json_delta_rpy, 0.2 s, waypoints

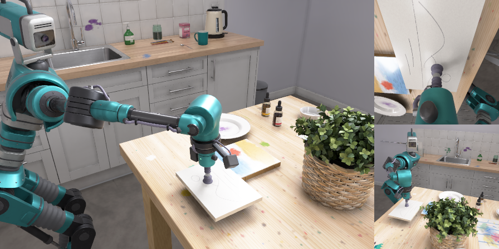R 372 -669 42, 5 -4 -100, -96 -27 -3, 0. Camera 52 -1148 502, 43 78 -47, 87 -49 -2

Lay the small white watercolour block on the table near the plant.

{"arm": {"position": {"x": 1.6, "y": -1.9, "z": -1.2}, "rotation": {"roll": -0.6, "pitch": -0.1, "yaw": 0.0}}}
